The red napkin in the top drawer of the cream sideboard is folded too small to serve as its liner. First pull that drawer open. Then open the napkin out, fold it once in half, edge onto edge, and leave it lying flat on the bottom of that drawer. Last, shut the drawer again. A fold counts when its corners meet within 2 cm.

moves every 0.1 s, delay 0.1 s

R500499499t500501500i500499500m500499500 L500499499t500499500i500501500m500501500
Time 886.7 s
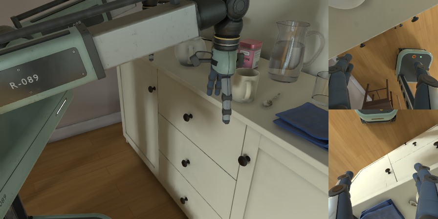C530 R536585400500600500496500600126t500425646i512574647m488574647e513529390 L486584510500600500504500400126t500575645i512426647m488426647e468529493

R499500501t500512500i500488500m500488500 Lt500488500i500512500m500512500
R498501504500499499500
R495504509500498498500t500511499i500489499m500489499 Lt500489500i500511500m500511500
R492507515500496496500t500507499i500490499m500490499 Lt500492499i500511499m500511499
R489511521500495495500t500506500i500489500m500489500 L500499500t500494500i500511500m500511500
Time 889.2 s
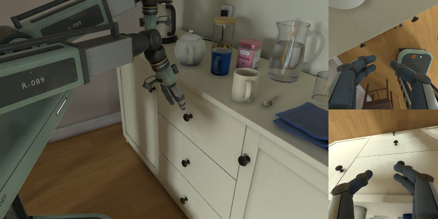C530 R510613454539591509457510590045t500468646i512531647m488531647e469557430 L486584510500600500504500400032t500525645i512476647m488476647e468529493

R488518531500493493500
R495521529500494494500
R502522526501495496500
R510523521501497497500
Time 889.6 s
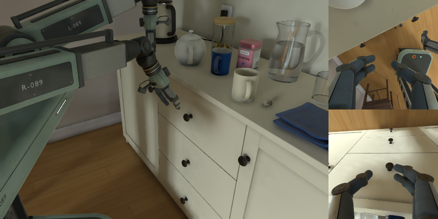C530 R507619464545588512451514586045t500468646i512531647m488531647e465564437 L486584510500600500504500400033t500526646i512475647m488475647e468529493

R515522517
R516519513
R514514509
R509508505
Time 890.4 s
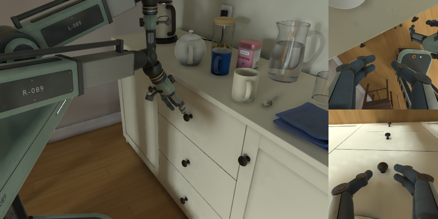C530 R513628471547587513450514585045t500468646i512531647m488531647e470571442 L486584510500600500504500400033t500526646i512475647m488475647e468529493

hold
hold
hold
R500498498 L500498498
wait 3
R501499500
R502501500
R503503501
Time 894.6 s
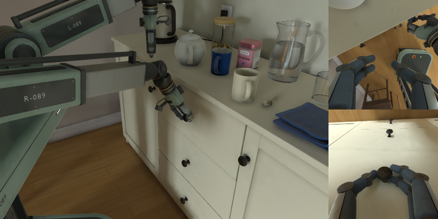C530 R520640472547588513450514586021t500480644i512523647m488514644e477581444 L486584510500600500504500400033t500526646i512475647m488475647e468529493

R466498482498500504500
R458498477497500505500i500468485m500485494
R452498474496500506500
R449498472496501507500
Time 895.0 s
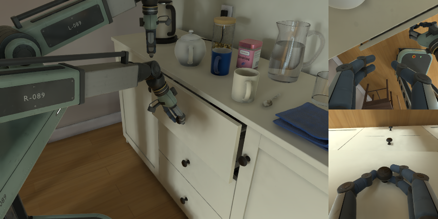C530 R511640466543589510450514586021t500480644i512523647m488513644e468580439 L486584510500600500504500400033t500526646i512475647m488475647e468529493

R448498471496501508500
R447498471496501508500
R447497471496500508500m500486496
R447497471496500508500
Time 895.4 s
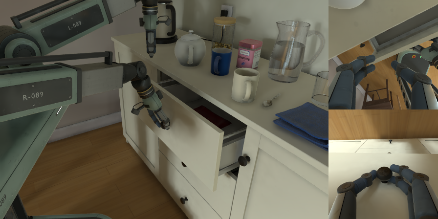C530 R495640457537593506451515586021t500480644i512523647m488513644e457578432 L486584510500600500504500400033t500526646i512475647m488475647e468529493

R447498471496501509500
R447498471496501509500
R447498471495501509500m500488496
R447498470495501509500
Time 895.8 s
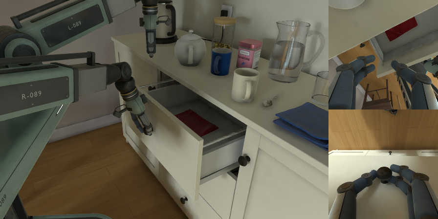C530 R479640448530595501450514586021t500479645i512523647m488513644e447576425 L486583510500600500504500400033t500526646i512475647m488475647e468529493

R448498471495501509500
R452498473496501508500
R458498477496501508500
R467498483
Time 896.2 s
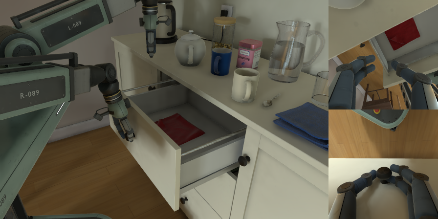C530 R461639438522597496450515585021t500479645i512523647m488512644e437574418 L486583510500600500504500400033t500526646i512475647m488475647e468529493

R477499488498500505500t500526488i500474489m500492498
R486499494t500509497i500491498m500497500
Rt500499500i500501500m500501500
R496499500t500497500i500503500m500503500
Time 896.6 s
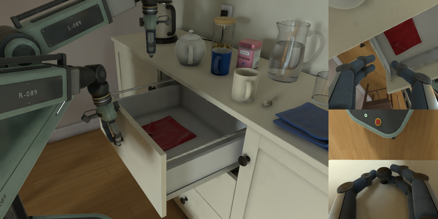C530 R456639434519598495450514585024t500477645i512523647m488513644e434574415 L486583510500600500504500400033t500526646i512475647m488475647e468529493

R498499500t500496499i500506499m500505500
Rt500492500i500509499m500516502
Rt500492500i500506500m500519503
Rt500494500i500503500m500518502
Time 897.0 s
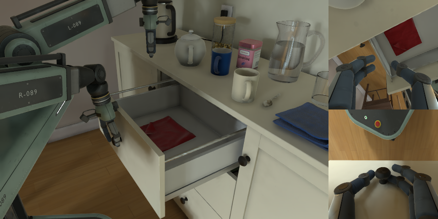C530 R455639435518598494450514585037t500471645i512529647m488521645e434574416 L486583510500600500504500400033t500526646i512475647m488475647e468529493

Rt500499500m500507501
Ri500499500m500500501
Rm500497500
hold
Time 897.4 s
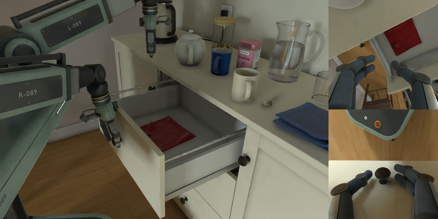C530 R455639435518598494450514585046t500468645i512531647m488532647e434574416 L486583510500600500504500400033t500526646i512475647m488475647e468529493

Rm500499500
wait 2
R499496499 L500499499500501499500t500495500i500505500m500505500
R498492499 L498500499500503498500
R496484499 L496501498499506495500t500499500i500501500m500501500
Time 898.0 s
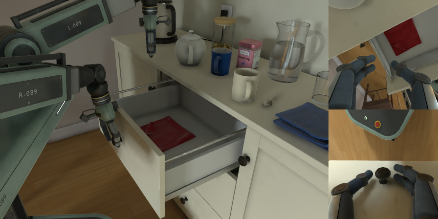C530 R455639435518598494450514585044t500469645i512530647m488530647e434573416 L486584510501600500503500400027t500523646i512478647m488478647e468529493

R494476499500500501500t500504500i500495500m500495500 L494502496498509492500t500492497i500507498m500507498
R492466498499498502500 L492504495497512489500t500499500i500501500m500501500
R492458498499496503500t500504500 L490505494496515487500t500492498i500506498m500506498
R493452498499494506500t500503499i500497499m500497499 L489505494496516486500t500489496i500509497m500509497
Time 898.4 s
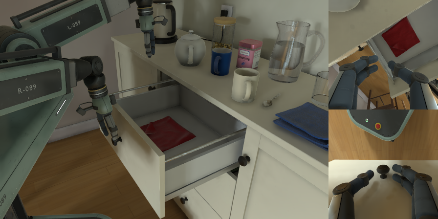C530 R452628434516599494447513584036t500473645i512526647m488526647e433566415 L483585509513599495489497401018t500517644i512482646m488482646e461530493

R496448498498492508500t500510498i500492498m500492498 L488505494496517486500t500502501i500500501m500500501
R498446497498490510500t500503499i500497499m500497499 L489505494496517485500t500505502
R501445498497488510500t500506499i500494499m500494499 L488506494496517485500
R505449503498487510500t500496502i500504501m500504501 L489506494496517485500
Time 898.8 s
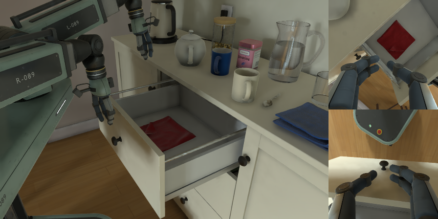C530 R451613434508600494439510578026t500478644i512521645m488521645e436553415 L480587507525596488472495404019t500519645i512482647m488482647e450534495

R512455509498486509500 L489506495497517486500
R522466518500485507500 L490506495497516486500i500499500m500499500
R531476527501485506500 L490506495497516486500
R540485536502484504500t500499500 L490505495496515487500
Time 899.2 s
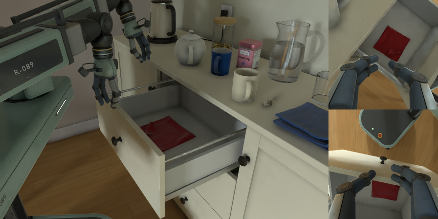C530 R456601438500600493426504567033t500475646i512525646m488525646e444543421 L477589505537591479455498411021t500520645i512481647m488481647e441538497

R545492541503484503500 L490505495496515487500
R546500543504484502500 L490505495496515487500
R544508541504485502500 L490505495497514488500
R536520537503486501500 L491505495497514488500
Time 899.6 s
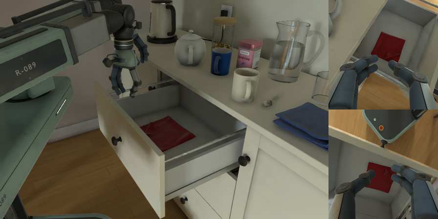C530 R470600452497600496416500554034t500474646i512525646m488525646e459542433 L474591504545584468441502420021t500520645i512481647m488481647e435543501

R529532532503487500500 L492504496497513489500
R520545527503488500500 L493504496497512490500
R513556522502488500500 L493504496497511491500
R509563520502489500500 L493504496497511491500
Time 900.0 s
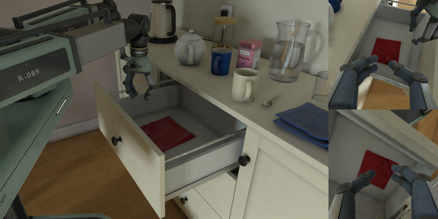C530 R478612461497600498409498541034t500474646i512525646m488525646e466552441 L472592502549577459431507428021t500520645i512481647m488481647e431547504

R507566518502489499500 L493504496497511491500
R506567518502490499500 L493504497498511491500
R506565517502490499500 L494504496498511491500
R505560516501491499500 L495503497498510492500
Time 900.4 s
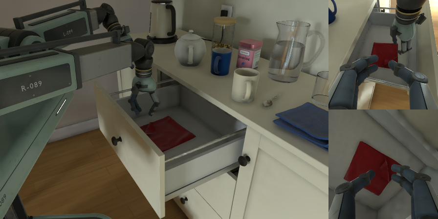C530 R480634467498600499405498530034t500474646i512525646m488525646e468570447 L469594501551570451423512437021t500520645i512481647m488481647e429551507

R505551514501492500500 L496502497498508493500
R503539510501494500500 L496502498498506494500
R502527507501495500500 L497501498499504496500
R501515503
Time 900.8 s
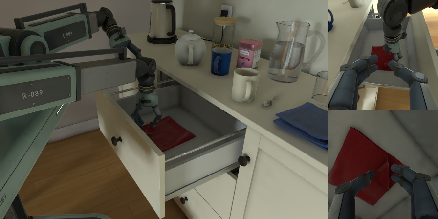C530 R482648471498600500403498523034t500474646i512525646m488525646e470582451 L468595501552566446420516443021t500520645i512481647m488481647e427554510

hold
hold
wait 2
R500501499
R499503500
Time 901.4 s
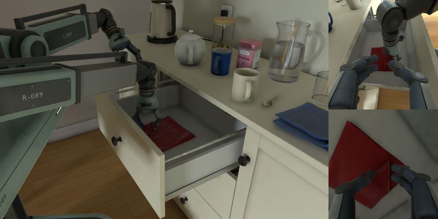C530 R482650472498600500402498521034t500474646i512525646m488525646e470584451 L468595500552565445419517443021t500520645i512481647m488481647e427555510

R499507500
R498511500
R498514500
R497515500
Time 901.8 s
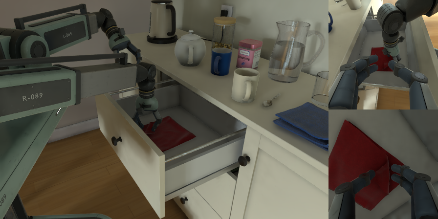C530 R481653472498600500402498522034t500474646i512525646m488525646e470586451 L468595500552565445419517443021t500520645i512481647m488481647e427555510

R498512500
R499510500
R499507499
R500504499
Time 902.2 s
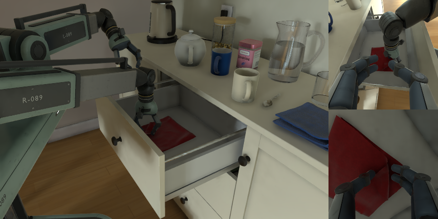C530 R481657472498600500402498522034t500474646i512525646m488525646e469590451 L468595500552565445419517443021t500520645i512481647m488481647e427555510

hold
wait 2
Rt500505500i500495500m500496500
R500500500
Rt500505500m500496500
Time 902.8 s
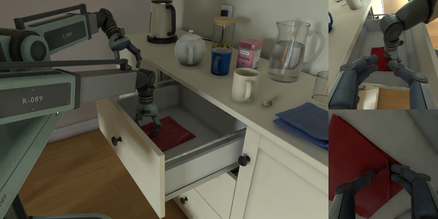C530 R481658472498600500402498522030t500476646i512523646m488524646e469590451 L468595500552565445419517443021t500520645i512481647m488481647e427555510

Rt500505500i500495500m500496500
Rt500505500i500495500m500496500
Rt500505500m500496500
Rt500505500i500495500m500496500
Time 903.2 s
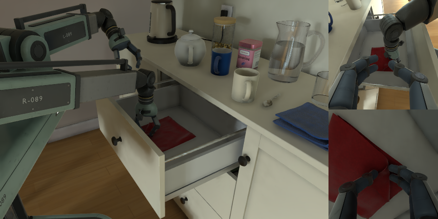C530 R481658472498600500402498522019t500482646i512518646m488519646e469590451 L468595500552565445419517443021t500520645i512481647m488481647e427555510

Rt500505500i500495500m500496500
Rt500505500i500495500m500496500
Rt500506500i500495500m500496500
Rt500506500i500495500m500496500
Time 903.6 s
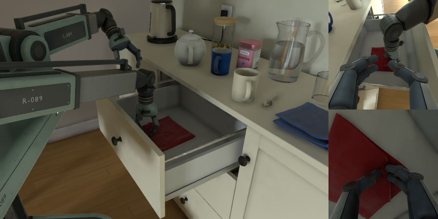C530 R481658472498600500402498522009t500487646i512512647m488515646e469590451 L468595500552565445419517443021t500520645i512481647m488481647e427555510

Rt500506500i500495500m500496500
Rt500506500i500495500m500499500
Rt500506500i500495500m500501500
Rt500506499i500495500
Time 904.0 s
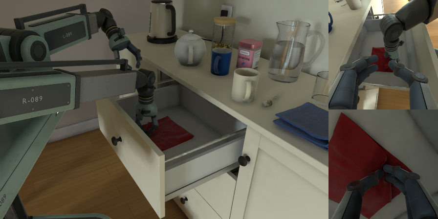C530 R481658472498600500402498522000t500495646i512507647m488512646e469590451 L468595500552565445419517443021t500520645i512481647m488481647e427555510

Ri500494499
Rt500504499i500493499
Rt500505498i500495498m500497500
Rt500507497i500494497m500496499
Rm500496499
Rt500507497
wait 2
R500498499
R501496499
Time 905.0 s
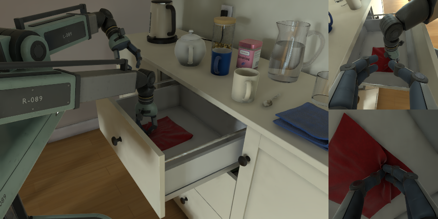C530 R481658472498600500402498522000t500496646i512507648m488511646e469590451 L468595500552565445419517443021t500520645i512481647m488481647e427555510

R501491499
R502486498500501500500
R503479498500502500500
R504473497500503499500
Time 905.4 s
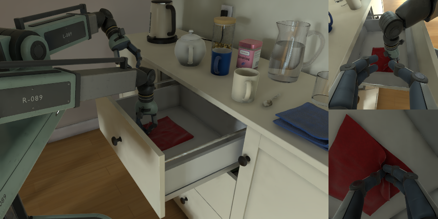C530 R481654472498600500403498522000t500496646i512507648m488511646e469587451 L468595500552565445419517443021t500520645i512481647m488481647e427555510

R505467496500505499500
R505462495500507499500
R505462495500507499500
R505464495500507499500
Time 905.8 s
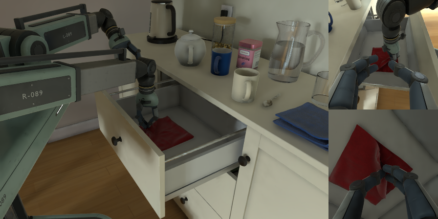C530 R482644471499600500404499528000t500496646i512507648m488511646e470578450 L468595500552565445419517443021t500520645i512481647m488481647e427555510

R504472496500505499500
R503480497500504500500
hold
R501494499
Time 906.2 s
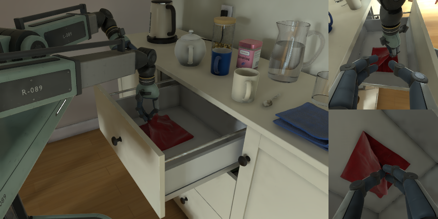C530 R483636470500600500406500533000t500496646i512507648m488511646e470572449 L468595500552565445419517443021t500520645i512481647m488481647e427555510

hold
hold
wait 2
R501495499500501500500
R501490498500502500500
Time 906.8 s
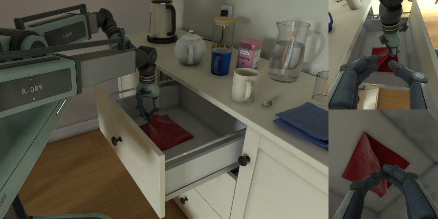C530 R484636470500600500406500534000t500496646i512507648m488511646e470571449 L468595500552565445419517443021t500520645i512481647m488481647e427555510

R502480497501504500500 L501500498
R503471495502506500500
R504460494503508500500 L501501498499501500500
R504452493503509500500
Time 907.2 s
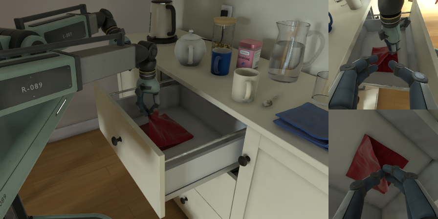C530 R484628469500600502408499539000t500496646i512507648m488511646e471565447 L468595500552565445419517443021t500520645i512481647m488481647e427555510

R504447493503510500500 L501501498
R505445492504511500500 L501502498
R506444491504512499500 L502503497499500500500
R506444490505513499500 L502504497
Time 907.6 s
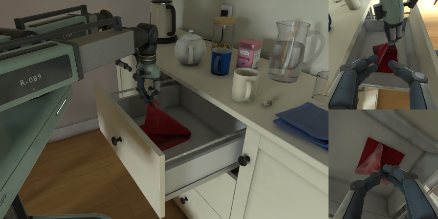C530 R486609466501600506414498551000t500496646i512507648m488511646e471551442 L468596500552564444419516444021t500520645i512481647m488481647e428556510

R507443490505514499500 L502505497498501501500
R507442489506515499500 L502506496497501501500
R508441489506515498500 L503507496
R508441489506515498500 L503507495497501500500
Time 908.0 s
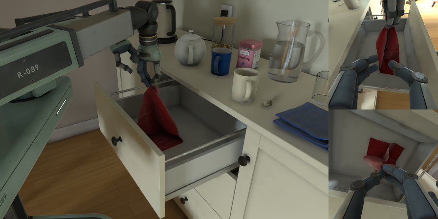C530 R488593464504599512422496562000t500496646i512507648m488511646e471536437 L469598499551563442418514444021t500520645i512481647m488481647e429558511

R508442489506515498500 L503507495497501500500
R508444489506514498500 L503508495497501501500
R507446489506514498500 L503509495497501501500
R507449489506513499500 L503509495497501501500
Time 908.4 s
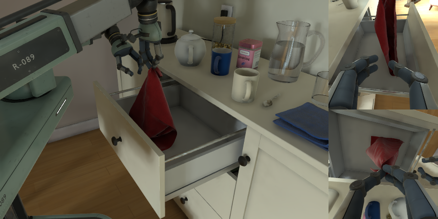C530 R490575461508598517433493573000t500496646i512507648m488511646e471522431 L470601497550562439418512445021t500520645i512481647m488481647e430561511

R507451488506512499500 L503509495497502501500
R508453489505512499500 L503509495497502501500
R507457490505510499500 L503509495497502500500
R506462491504509500500 L503508495497501500500
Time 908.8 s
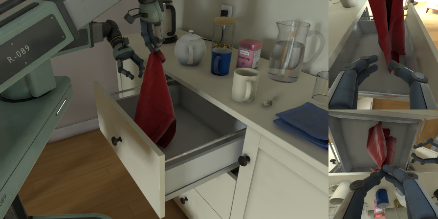C530 R493559457512597522444488582000t500496646i512507648m488511646e471510426 L470604496548559435416509446021t500520645i512481647m488481647e432565512

R505471493503507500500 L502506496
R504480495502505500500 L502504497
R502489497 L501502498499500501500
R501494498
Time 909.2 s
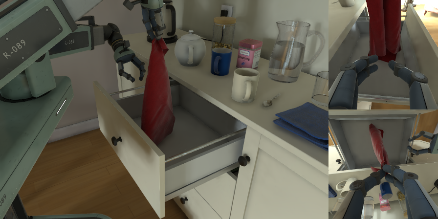C530 R494553456514596524448487584000t500496646i512507648m488511646e471504424 L471606495548559434416508446021t500520645i512481647m488481647e432567512

hold
hold
hold
hold
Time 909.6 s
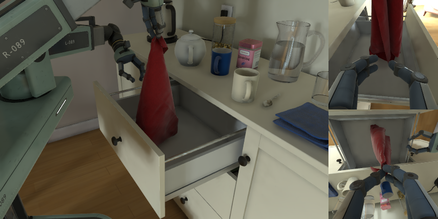C530 R494552456514596524448487584000t500496646i512507648m488511646e471504424 L471606495547558434416507446021t500520645i512481647m488481647e432567512

hold
hold
hold
hold
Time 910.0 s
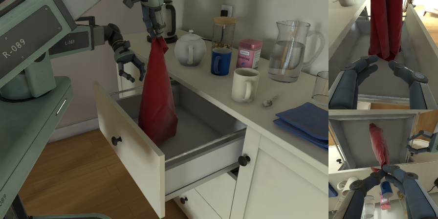C530 R494552456514596524448487584000t500496646i512507648m488511646e471504424 L471606495547558434416507446021t500520645i512481647m488481647e432567512

hold
hold
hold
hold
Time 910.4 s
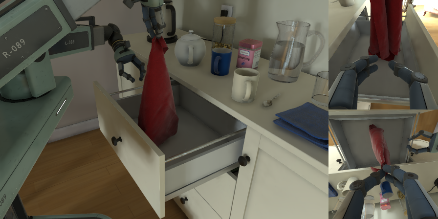C530 R494552456514596524448487584000t500496646i512507648m488511646e471504424 L471606495547558434416507446021t500520645i512481647m488481647e432567512

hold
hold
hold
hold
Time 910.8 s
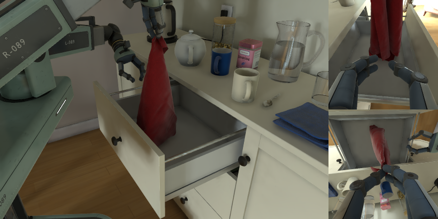C530 R494552456514596524448487584000t500496646i512507648m488511646e471504424 L471606495547558434416507446021t500520645i512481647m488481647e432567512

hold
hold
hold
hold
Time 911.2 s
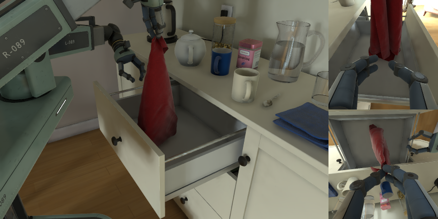C530 R494552456514596524448487584000t500496646i512507648m488511646e471504424 L471606495547558434416507446021t500520645i512481647m488481647e432567512

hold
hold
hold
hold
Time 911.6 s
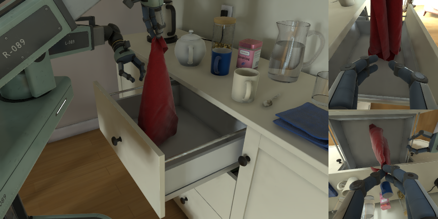C530 R494552456514596524448487584000t500496646i512507648m488511646e471504424 L471606495547558434416507446021t500520645i512481647m488481647e432567512

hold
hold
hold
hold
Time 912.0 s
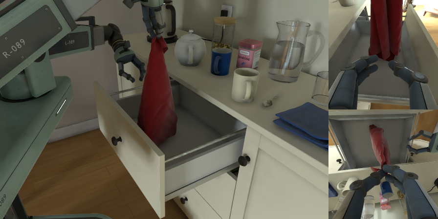C530 R494552456514596524448487584000t500496646i512507648m488511646e471504424 L471606495547558434416507446021t500520645i512481647m488481647e432567512

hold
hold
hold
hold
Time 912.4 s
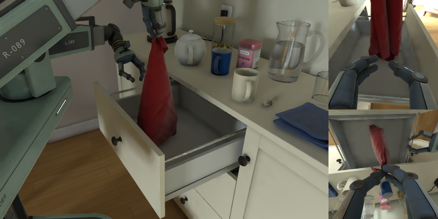C530 R494552456514596524448487584000t500496646i512507648m488511646e471504424 L471606495547558434416507446022t500520645i512481647m488481647e432567512

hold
Lt500502500i500498500m500498500
R501498499500498499500 L501500499500501500500
R501497499500496498500 L501502498t500502500
R502495499499494498500 L502504497
R502494500499491497500 L502505495499502500500
R503493500498489497500 L503507494499502501500
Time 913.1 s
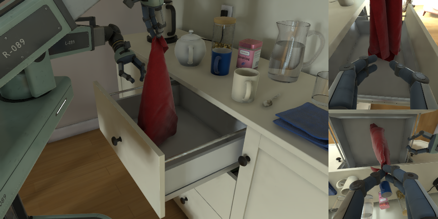C530 R494551456514596524444488582000t500496646i512507648m488511646e471503424 L471607494547558434416507447025t500522645i512479647m488479647e433568512

R504492500498486496500 L503508494499503501500
R504491500497485495500 L503510493499503501500
R504490500497483494500 L504511492499503501500
R504490500497482494500 L504511492499503501500
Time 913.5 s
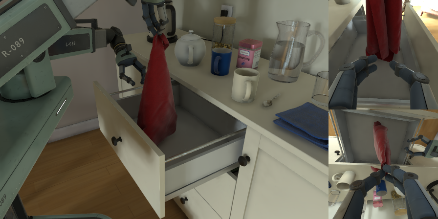C530 R495549456515596523431494572000t500496646i512507648m488511646e472501425 L472610492544558431414505450026t500522645i512479647m488479647e435571512

R504490500497482494500 L504511492499503501500
R504490500497482494500 L504511492498504501500
R504490501497482494500 L504512492498504501500
R504489501497482494500 L504512492498504502500
